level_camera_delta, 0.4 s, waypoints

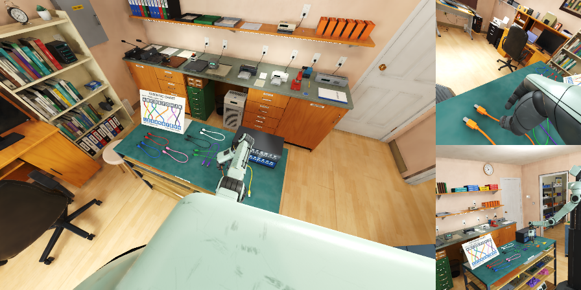R 40 855 468, 2 99 -13, -100 2 -2, 8, tips 20 36 149, 21 75 150, 8 53 89, -13 49 80. Base. Head -74 52. Camera 1796, 0 79 62, 100 0 0

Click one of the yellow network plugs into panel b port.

R500509490495500502501t500500500i500500500m500500500r500500500 E500500
